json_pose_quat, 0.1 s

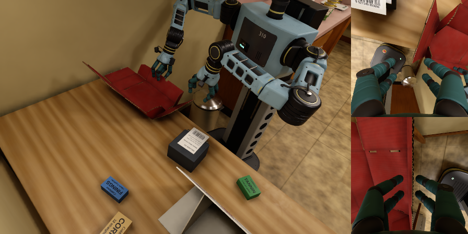R 432 -249 839, 36 10 -93, -90 -24 -37, 23, tips 19 -20 131, 19 20 131, -19 20 131, -19 -20 131. L 393 47 947, 5 -20 -98, 52 -83 20, 56, tips 19 36 131, 19 -36 131, -19 -36 131, -19 36 131. Base. Camera 912 633 1541, -41 -58 -70, -87 48 11
{"right": {"position": [0.432, -0.249, 0.839], "rotation": [0.149, -0.778, 0.599, -0.114], "gripper": 0.023, "thumb": [0.019, -0.020, 0.131], "index": [0.019, 0.020, 0.131], "middle": [-0.019, 0.020, 0.131], "ring": [-0.019, -0.020, 0.131]}, "left": {"position": [0.393, 0.047, 0.947], "rotation": [0.103, 0.957, 0.270, -0.002], "gripper": 0.056, "thumb": [0.019, 0.036, 0.131], "index": [0.019, -0.036, 0.131], "middle": [-0.019, -0.036, 0.131], "ring": [-0.019, 0.036, 0.131]}, "base": [0.000, 0.000, 0.000]}

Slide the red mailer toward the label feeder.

{"right": {"position": [0.433, -0.249, 0.836], "rotation": [0.150, -0.778, 0.600, -0.115], "thumb": [0.019, -0.019, 0.131]}, "left": {"position": [0.392, 0.047, 0.947], "rotation": [0.104, 0.957, 0.270, -0.001], "thumb": [0.019, 0.037, 0.131]}}
